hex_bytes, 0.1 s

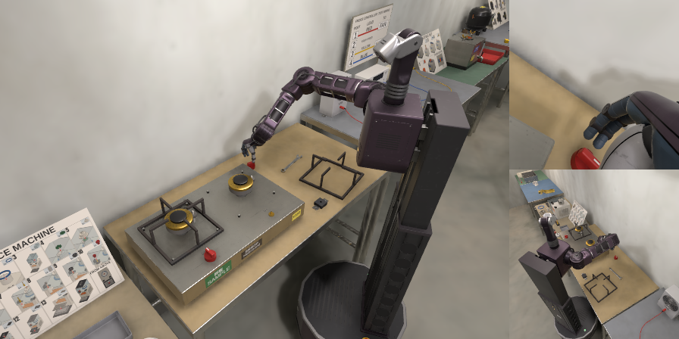R -26 919 1287, -1 100 0, -56 0 83, 44, tips 13 4 105, 20 60 105, 5 60 105, -8 34 56, -18 33 50. Base. Camera 1030, 0 61 79, 100 0 0

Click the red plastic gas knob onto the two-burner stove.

78189B87F80780486590A80083A802800800800800800800800800800800800800800800800
